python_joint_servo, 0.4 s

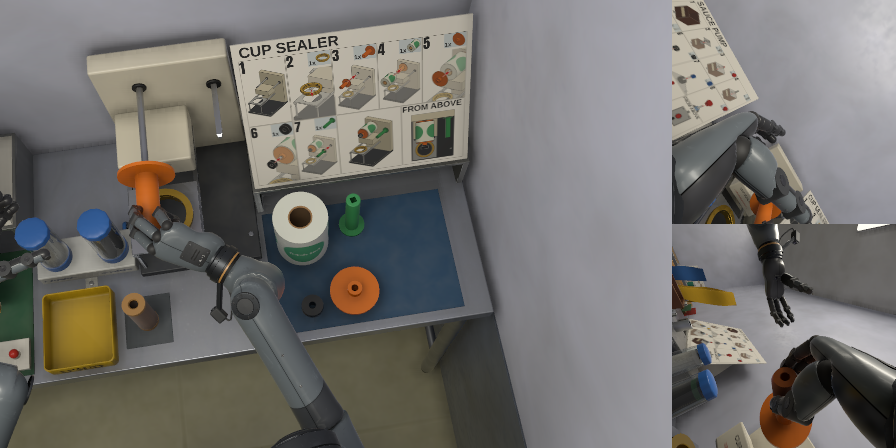R joints -12 13 -2 128 79 -29 -88, 564 -155 1051, 91 23 -36, 15 60 78, 29, tips 16 25 123, 25 68 124, 6 72 124, -14 43 57. L joints 12 29 -31 125 2 -24 129, 562 8 1204, 28 -95 16, -96 -27 9, 96, tips 17 13 122, 29 -106 123, 6 -107 125, -18 -107 121. Torso joints 718. Base. Camera 15 -227 2228, 32 -16 -93, -44 -90 1
right.servo_j([-0.217, 0.223, -0.039, 2.241, 1.380, -0.504, -1.540])
right.gripper.move(0.029)
right.move_thumb(0.016, 0.025, 0.123)
right.move_index(0.025, 0.068, 0.124)
right.move_middle(0.006, 0.072, 0.124)
right.move_ring(-0.014, 0.043, 0.057)
left.servo_j([0.206, 0.511, -0.542, 2.189, 0.034, -0.423, 2.253])
left.gripper.move(0.096)
left.move_thumb(0.017, 0.013, 0.122)
left.move_index(0.029, -0.106, 0.123)
left.move_middle(0.006, -0.107, 0.125)
left.move_ring(-0.018, -0.107, 0.121)
torso.move(0.718)
base.move(0.000, 0.000, 0.000)

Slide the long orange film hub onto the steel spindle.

right.servo_j([-0.190, 0.229, -0.030, 2.216, 1.388, -0.506, -1.538])
right.gripper.move(0.014)
right.move_thumb(0.022, 0.063, 0.107)
right.move_index(0.024, 0.050, 0.118)
right.move_middle(0.006, 0.051, 0.115)
right.move_ring(-0.013, 0.043, 0.056)
left.servo_j([0.207, 0.511, -0.542, 2.187, 0.035, -0.423, 2.253])
